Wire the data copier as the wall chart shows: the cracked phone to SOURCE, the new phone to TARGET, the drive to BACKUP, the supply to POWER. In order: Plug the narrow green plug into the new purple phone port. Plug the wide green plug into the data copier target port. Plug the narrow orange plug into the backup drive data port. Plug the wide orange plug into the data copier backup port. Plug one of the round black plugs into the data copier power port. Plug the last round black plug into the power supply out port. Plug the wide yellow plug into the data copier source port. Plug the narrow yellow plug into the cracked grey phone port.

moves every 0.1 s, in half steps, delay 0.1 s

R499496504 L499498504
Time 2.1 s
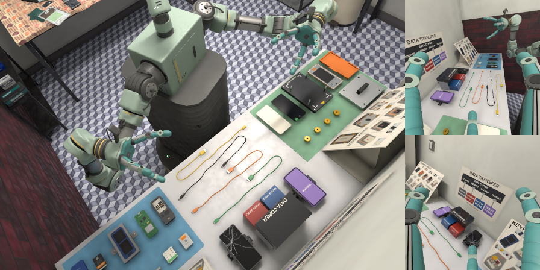C560 R452669325597507475474520405142t500418647i571541647m429541647e384734340 L559680422444507418423459549142t500582647i571459647m429459647e564727510

R499492504 L499492504
R499478504e500480500 L499478504e501480498
R499460504e500462500 L499460502e501462498
R499442504e501446498 L499444502e501446498
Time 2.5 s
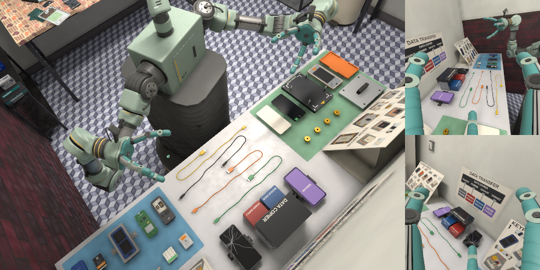C560 R452667325597507475474520405142t500418647i571541647m429541647e383733340 L559678422443507418423459549142t500582647i571459647m429459647e564726510

R499440504e501442498 L499440504e501444496
R499442504e501446498 L499444504e501446498
R499454502e501458503 L499454504e498454499
R499472502e503476503 L499472502e497470501
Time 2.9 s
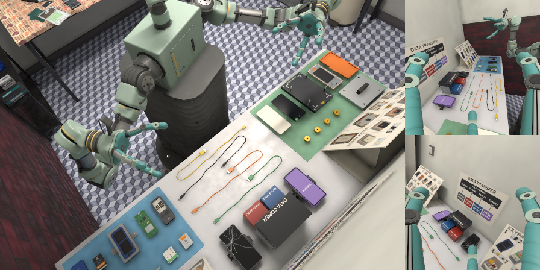C560 R452657325597507475474520405142t500418647i571541647m429541647e383722339 L559668422444507418423459549142t500582647i571459647m429459647e564716510

hold
hold
hold
L499496504
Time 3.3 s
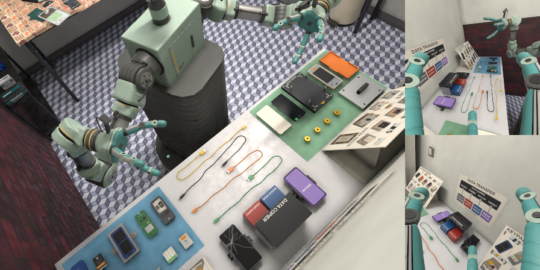C560 R452655325597507475474520405142t500418647i571541647m429541647e384720340 L559666422444507418423459549142t500582647i571459647m429459647e564713510

hold
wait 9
R499494504t500502500i498499500m502499500 L499496504t500497500i498501500m502501500
R499492504t500511500i491495500m509495500 L499494504t500489500i490506500m510506500
Rt500512500i490494500m510494500 Lt500488500i490506500m510506500
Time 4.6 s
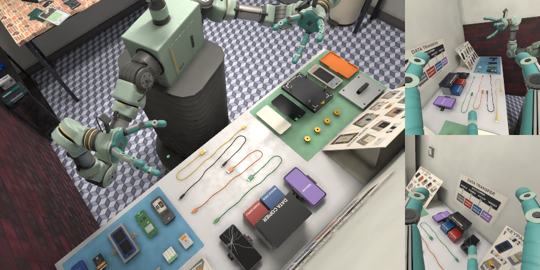C560 R452655325597507475474520405142t500419647i570540647m430540647e384719340 L559666422444507418423459549142t500580647i570460647m430460647e564713510

Rt500511500i491495500m509495500 Lt500490500i490506500m510506500
Rt500507499i491495499m509495499 Lt500493500i491505500m509505500
Rt500506500i491495500m509495500 Lt500494500i490506500m510506500
Rt500505500i491495500m509495500 Lt500495500i490505500m510506500
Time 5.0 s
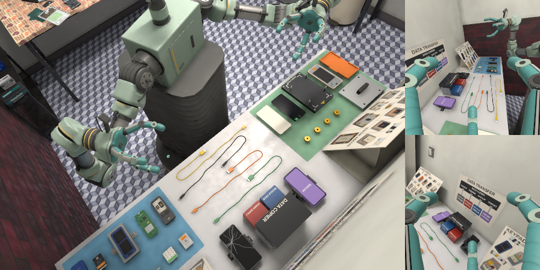C560 R452654325597507475474520405116t500433647i557533647m443533647e384719340 L559665422444507418423459549116t500567647i557467647m443467647e564712510

Rt500506500i490494500m510494500 Lt500494500i490505500m509505500
Rt500507500i490494500m510494500 Lt500493500i490506500m510506500
R498496506t500508500i490494500m510494500 L499496504t500492500i490506500m510506500
R497494508t500508500i490494500m510494500 L498496506t500492500i490506498m510506498
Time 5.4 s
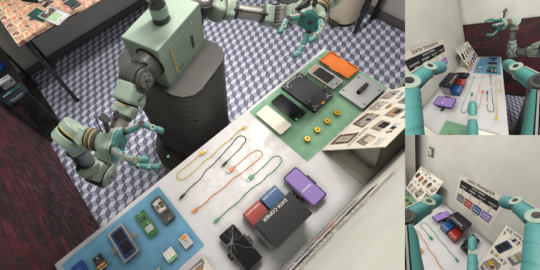C560 R452654325597507475474520405094t500441647i546526647m454526647e384719340 L559665422444507418423459549093t500559647i545474647m455474647e564712510

Rt500508500i490494500m510494500 Lt500492500i490506494m510506494
Rt500508500i490494500m510494500 L498496506t500492500i490506490m510506490
Rt500508500i489494500m511494500 Lt500492500i489506488m511506488
Rt500511500i489494500m511494500 Lt500489494i490506491m510505491
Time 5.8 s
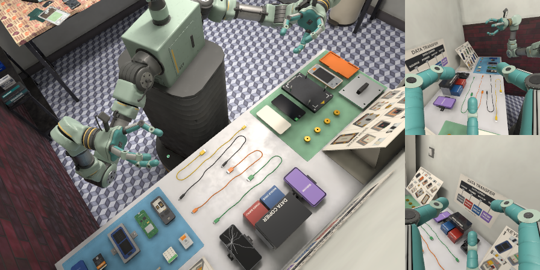C560 R452654326597507475474520405070t500450647i534520647m466520647e383718339 L558665422444507418423459549066t500550647i532481640m468482640e564712510

Rt500512500i489494500m511494500 Lt500488491i491505495m509505495
Rt500512500i495497500m505497500 Lt500488488i492505498m509505498
Rt500512500i495497500m505497500 Lt500487490i489506499m511507499
Rt500513500 L499496504t500490494i495503500m505503500
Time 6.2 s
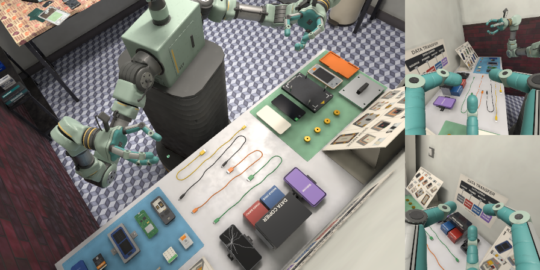C560 R452654326597507475474520405045t500464647i524514647m476514647e383718339 L558665422444507418423459549040t500535637i521488633m479488633e564712510

Rt500503499i494496498m506496498 L497494503499500502500t500493497i496503500m504503500
Rt500513495i481489491m519489491 L493488502501502504500t500495499i497502500m503502500
Rt500503499i497498499m503498499 L487482502499502508500t500495500e503492499
Rt500512497i489494495m511494495 L483474500500504513500t500495500m502501500e503488503
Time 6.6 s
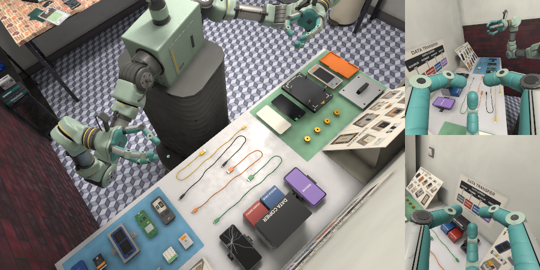C560 R452654326597507475474520405020t500476644i513508643m487508643e383718339 L558664422443506418424458550025t500525632i516491633m485491633e564712510

Rt500498502i510506504m490506504 L478470501500504517500t500494500e504486506
Rt500497502 L477462500501506522500t500495500e504486501
L472458501502506524500t500495500e505482504
Rt500498501 L470452500503508528500t500498499i496502498m504502498e505480504
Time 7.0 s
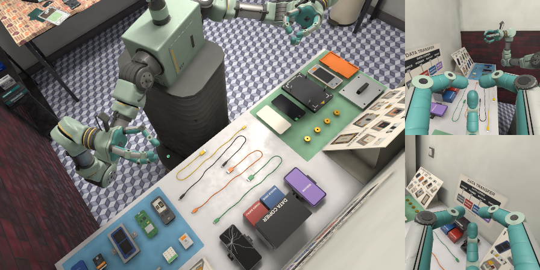C560 R452654326597507475474520405028t500477646i519511645m481511645e383719339 L554659422440500420431450551018t500519632i514492633m486492633e565710511

L468448501503508533500t500498500i499500500m501500500e507476505
L465444503506510538500e505480504
L465440503508512543500i502499501m498499501e506474506
L463436502511514546500e506472506
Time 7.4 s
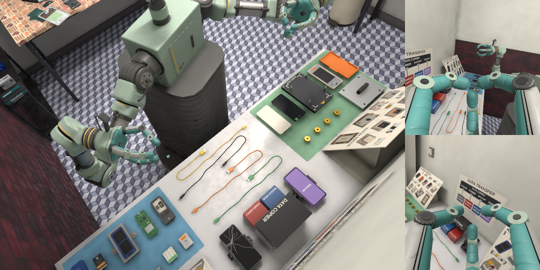C560 R452654326597507475474520405033t500476646i521512646m479512646e383719339 L548649421437490423445435553015t500516632i513492632m487492632e566706512

L465434503514514551500e506470506
L467432503516516556500e506470508
L473432503520516564500e505468510
L478434501524518570500e504468512
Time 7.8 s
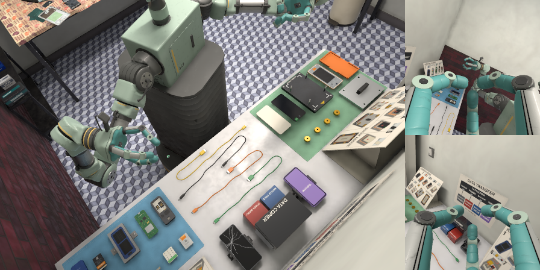C560 R452654326597507475474520405033t500476646i521512646m479512646e383718339 L542637421436476427475417550016t500516633i514492633m486492633e567700513

L484436497528518573500e504468514
L492438493532520579500e504464514
L501442490534520584500e502464518
L513448488537520587500e502460520
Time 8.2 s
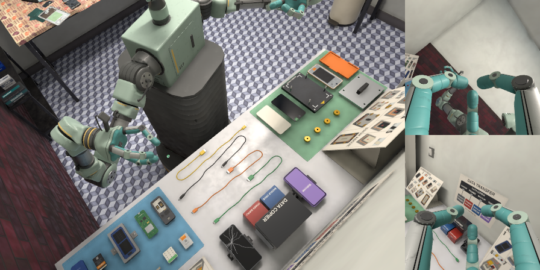C560 R452654326597507475474520405033t500476646i521512646m479512646e383719339 L540626420442460429521408534016t500516633i514492633m486492633e568694516

L524456485540520592500e500462523
L534466482542518597500
L545476480545516602500
L553486480545514607500
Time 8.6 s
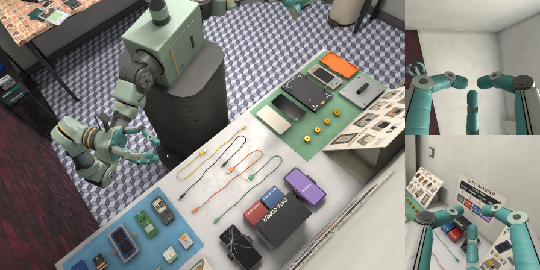C560 R452654326597507475474520405033t500476646i521512646m479512646e383719339 L545618416460450423572431507016t500516633i514492633m486492633e568687520

L563500482544510611500
L569514484543508612500
L574530490541504614500
L575544497538498615500
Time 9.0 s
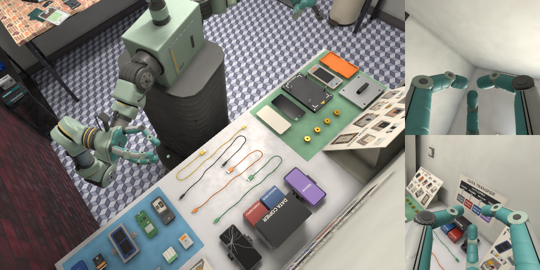C560 R452654326597507475474520405033t500476646i521512646m479512646e383718339 L558619412488455411599493490016t500516633i514492633m486492633e567679526

L575558505536494616500
L569572514534488616500e486464540
L564584522532484615500
L556592534531478612500
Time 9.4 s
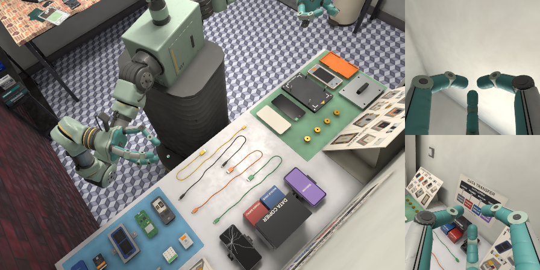C560 R452654326597507475474520405033t500476646i521512646m479512646e383718339 L572631412517478404579562500016t500516633i514492633m486492633e565673532

L546600544529474612500e483468536
L534606554528470607500e481466538
L525610564526466602500
L513610572526462596500
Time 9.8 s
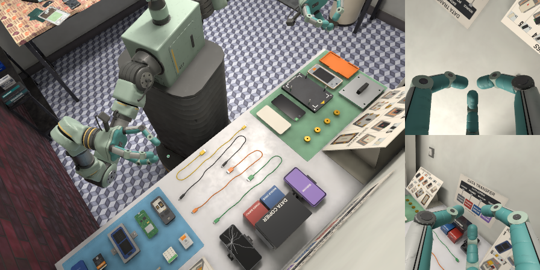C560 R452654326597507475474520405033t500476646i521512646m479512646e383719339 L581651420536513408521595522016t500516633i514492633m486492633e562668540

L504606580526458590500
L492600584526458583500
L484594588526456579500
L475588589526456572500
